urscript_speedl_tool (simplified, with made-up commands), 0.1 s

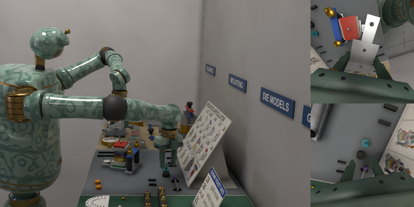R 66 521 1404, 0 100 1, 84 0 54, 43. L -151 399 1570, -1 100 0, -86 -1 51, 68. Base. Camera 1426, 1 19 98, 100 -3 0

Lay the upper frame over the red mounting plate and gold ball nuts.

right: speedl(in_tool([0.000, 0.000, 0.000, 0.00, 0.00, 0.00]), a=5)
right: rq_move(155)
left: speedl(in_tool([0.077, -0.165, -0.039, 0.02, 0.00, 1.64]), a=5)
left: rq_move(119)
set_base([0.000, 0.000, 0.00])
